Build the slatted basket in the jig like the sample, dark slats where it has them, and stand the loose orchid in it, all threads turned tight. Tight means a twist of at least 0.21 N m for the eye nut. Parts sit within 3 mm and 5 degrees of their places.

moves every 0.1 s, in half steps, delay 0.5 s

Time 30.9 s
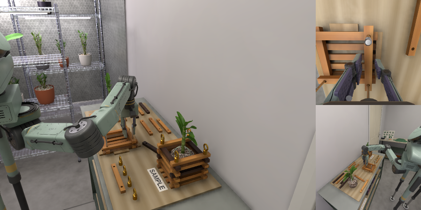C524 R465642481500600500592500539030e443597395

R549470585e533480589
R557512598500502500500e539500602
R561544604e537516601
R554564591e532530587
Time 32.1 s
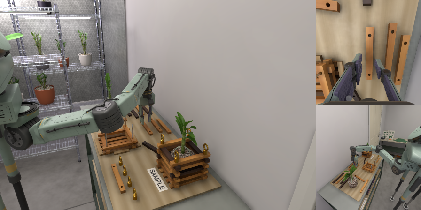C524 R484643512499600500592501539030e454595428

R500506500
R500514500
R501522498
R501524498
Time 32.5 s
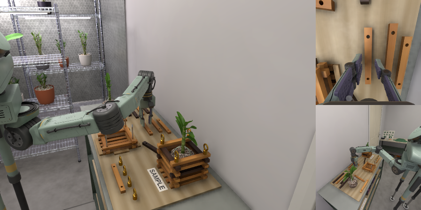C524 R484645513500600500592500539030e455597428

R500520500
R500514500
hold
R500502500
hold
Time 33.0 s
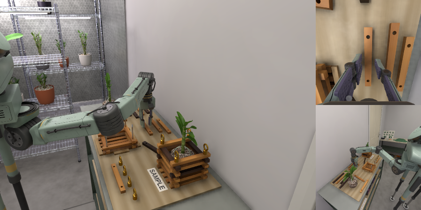C524 R484648513500600500592500539030e455599428

hold
R500500500500500500479
hold
hold
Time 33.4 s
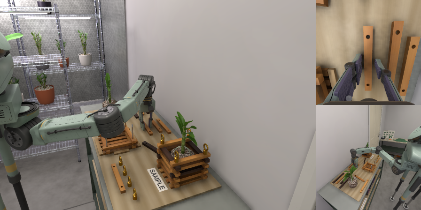C524 R484651513500600500592500539030e455600428

hold
hold
hold
R500490500
R498472499
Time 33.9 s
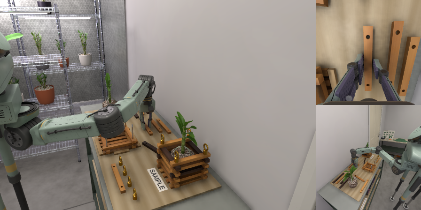C524 R484651513500600500592500539019e455600428

R493442495e492468499
R486412486e487454495
R474394473e481446482
R459396461e476448467
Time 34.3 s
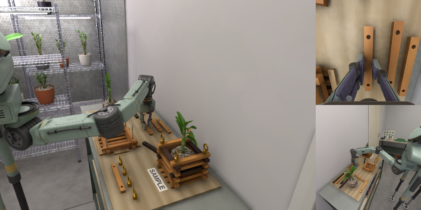C524 R484651513500600500592500539017e455600428

R444408449e473452453
R435420439e470460442
R428436430e468470432
R423450426499498502500e465478427
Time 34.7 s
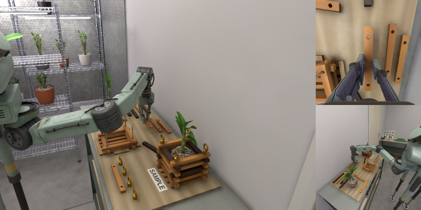C524 R482638511500600500592500539017e454595427

R418462422e462484424
R413472418e459490421
R411486418e457500420
R413500418e457510420
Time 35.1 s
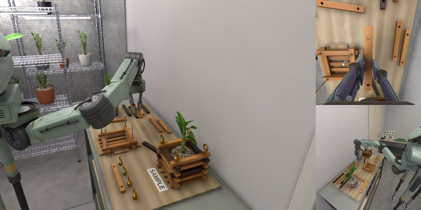C524 R471619500501600501592499539017e448585418

R421512426e461518428
R438526443e469524441
R457532460
R479526482
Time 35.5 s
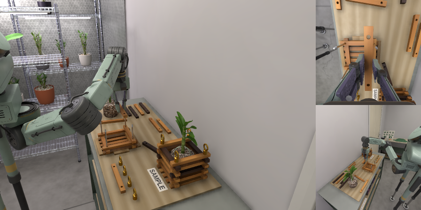C524 R454612484501600501592498539017e440581402

R493516495
hold
R500502500
hold
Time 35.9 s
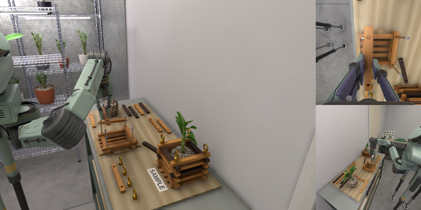C524 R439615471501600501592499539017e432584387

hold
R500502500
R500506500500498500500
R500510500
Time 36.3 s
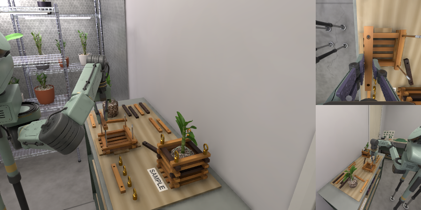C524 R437618469500600500592500539017e431587384

R500512500
R500514500
R501518498
R501534498
R500552500e501520492
R502562501e502524490
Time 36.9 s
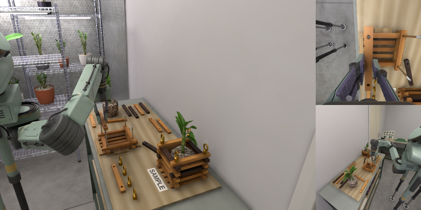C524 R437619469500600500592500540017e431588384

R500562500e504528491
R500562500e505530493
R500560500e504528495
R500542500
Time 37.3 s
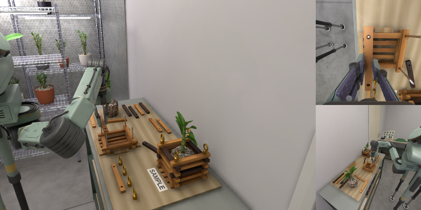C524 R437623469500600500592500540017e432590383

R500522500
R500506500
R500502500
hold
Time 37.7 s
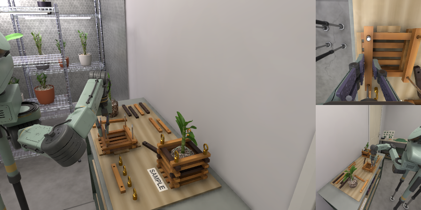C524 R438636469500600500592500540017e432596381

hold
R500502500500500500513
hold
hold
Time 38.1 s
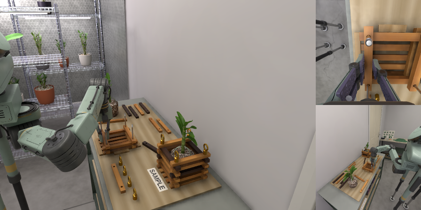C524 R438642469500600500592500540017e433599380

hold
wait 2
R500488500
R500468500
R506438507
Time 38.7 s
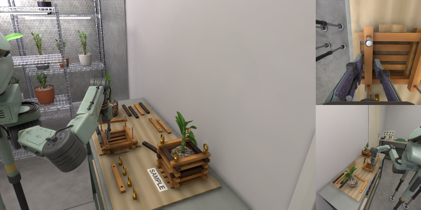C524 R438642469500600500592500540030e433599380

R513406518e504446529
R526396538e513434550
R545402562e526434574
R559430582e538450591
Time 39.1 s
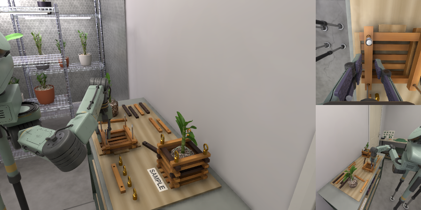C524 R438641469500600500592500540030e433599380

R568458598e542462603
R570480609e544474610
R569502613e540486611
R565516616e535496611
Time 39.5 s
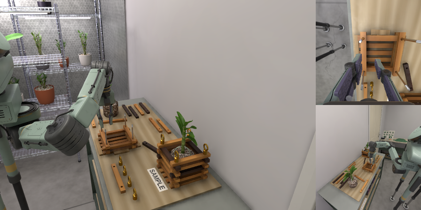C524 R441622474500600501592500540030e434589386

R561524617
R554532618
R548540623
R542544622e512520617
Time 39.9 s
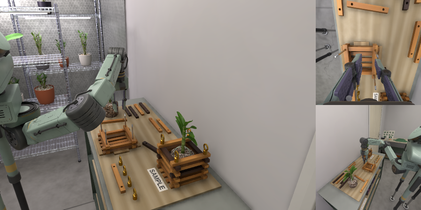C524 R455614495499600500592501540030e442581407

R537548623e504522621
R532552621e496528618
R527556623e488536624
R522560624501502498500e477540630
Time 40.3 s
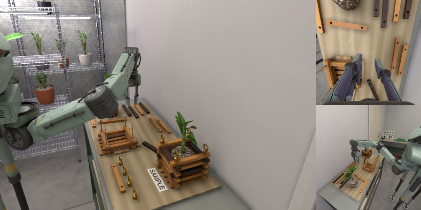C524 R467619518499600500592501540030e449582430

R518562622e465542632
R513562614e453540626
R510560604
R507548579
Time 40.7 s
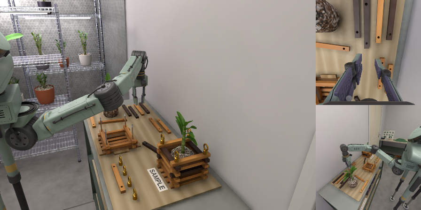C524 R474628542499600500592501540030e450586455

R504534546
R504518518
hold
hold
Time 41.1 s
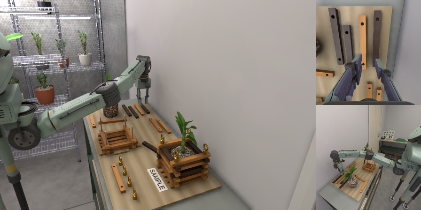C524 R477639566498600500592502539030e443594482

hold
hold
R501508503
R502516505
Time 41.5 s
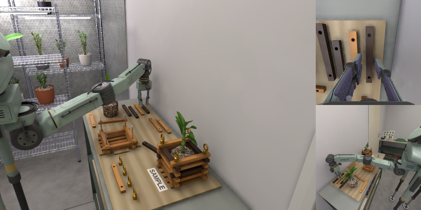C524 R478645574499600500592501539030e435600497

R500522504
R499524502
R500520500
R500516500
R500508500
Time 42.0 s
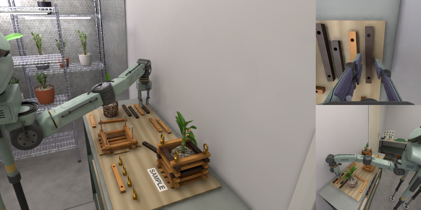C524 R478646575500600500592500539030e435600497

hold
hold
hold
R500500500500500500479
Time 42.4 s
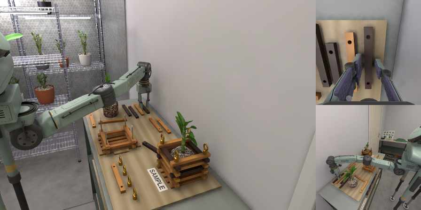C524 R478650575500600500592500539030e436603497

hold
hold
hold
hold
hold
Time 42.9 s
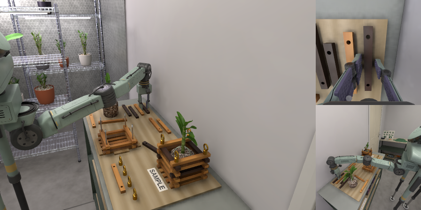C524 R478651575500600500592500539030e436603496

hold
hold
R500488500
R499468497
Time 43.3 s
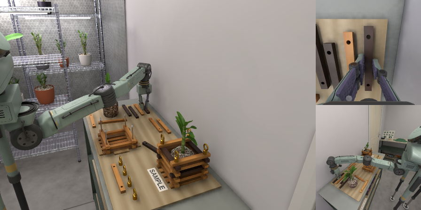C524 R478651575500600500592500539018e436603496

R492444482500512500500
R483426455500530500500e533448433
R476422427500546500500e551442397
R467428406500558500500e552444378
R462442396499562502500e543452375
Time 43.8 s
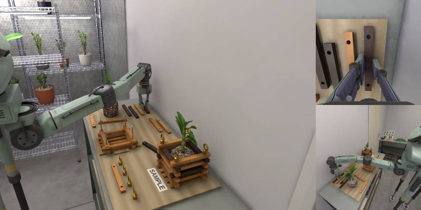C524 R478651575500600500592500539017e436603496

R460452391499564504500e529454376
R458458388499562504500e519456381
R457464386499564504500
R457470386499564504500e509484384
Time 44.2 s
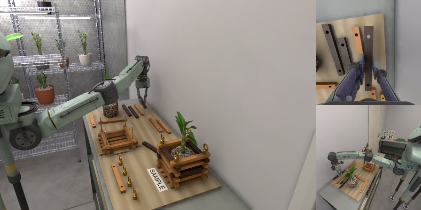C524 R475637567501600500598499522017e441594485

R456474383499566502500e503488384
R457476381499564502500e494488385
R457478381497564503500e491496388
R457482381499564504500e483498391
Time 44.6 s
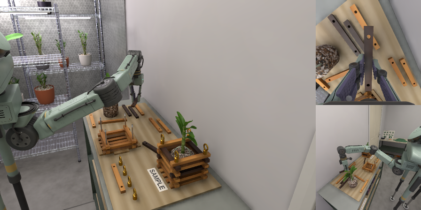C524 R467627546501600501598499478017e448584459

R457484381499564504500e468488386
R458488388499552502500
R461494400497534501500
R472502426497518501500
